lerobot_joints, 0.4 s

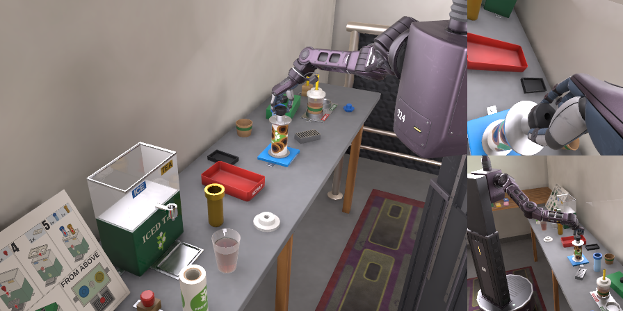R joints -37 55 52 51 98 -64 -69, 186 -657 189, 0 1 -100, 100 -5 0, 21, tips 13 16 104, 16 61 105, 5 38 53, -9 36 47, -18 35 43. Torso joints 762. Base. Camera 587 699 845, -14 -85 -51, -98 18 -2
{"j1.pos": -36.9, "j2.pos": 55.3, "j3.pos": 52.5, "j4.pos": 51.4, "j5.pos": 97.6, "j6.pos": -64.2, "j7.pos": -69.5, "grip.pos": 26, "thumb_x.pos": 12.5, "thumb_y.pos": 16.3, "thumb_z.pos": 104.3, "index_x.pos": 16.1, "index_y.pos": 61.2, "index_z.pos": 105.1, "middle_x.pos": 5.1, "middle_y.pos": 37.9, "middle_z.pos": 53.0, "ring_x.pos": -8.7, "ring_y.pos": 35.6, "ring_z.pos": 47.2, "little_x.pos": -18.4, "little_y.pos": 35.1, "little_z.pos": 42.5, "t1.pos": 762.4, "forward.pos": 0.0, "left.pos": 0.0, "turn_left.pos": 0.0}

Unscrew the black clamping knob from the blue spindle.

{"j1.pos": -36.8, "j2.pos": 55.6, "j3.pos": 52.5, "j4.pos": 51.0, "j5.pos": 97.6, "j6.pos": -64.2, "j7.pos": -69.5, "grip.pos": 42, "thumb_x.pos": 12.0, "thumb_y.pos": 8.3, "thumb_z.pos": 103.2, "index_x.pos": 13.1, "index_y.pos": 72.8, "index_z.pos": 105.1, "middle_x.pos": 5.1, "middle_y.pos": 36.9, "middle_z.pos": 59.0, "ring_x.pos": -8.6, "ring_y.pos": 33.8, "ring_z.pos": 52.2, "little_x.pos": -18.4, "little_y.pos": 33.1, "little_z.pos": 46.5, "t1.pos": 762.4, "forward.pos": 0.0, "left.pos": 0.1, "turn_left.pos": 0.0}
